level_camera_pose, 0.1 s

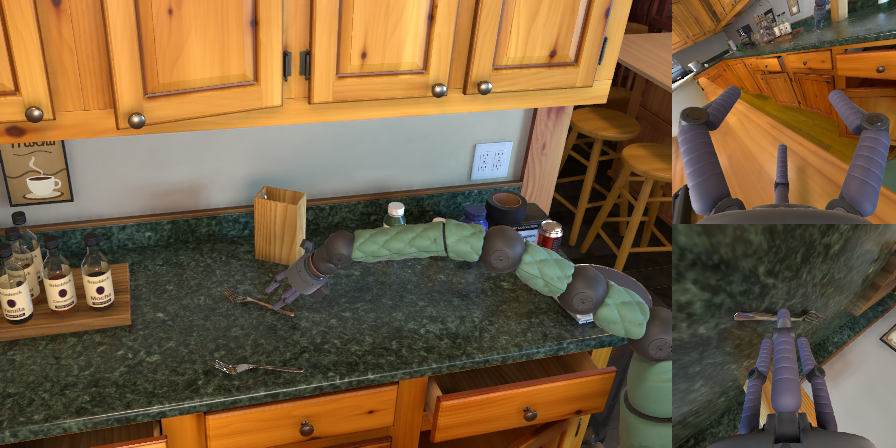R -93 1089 1413, -60 76 23, -67 -32 -66, 40. L 718 997 678, -89 7 45, 44 -11 89, 102. Camera 1133, 2 53 85, 100 -4 0
R477772603440576523433468434040 L680749419411507545544489589102

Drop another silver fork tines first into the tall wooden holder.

R476773603440576523433468433040 L679749419411507545544489589102
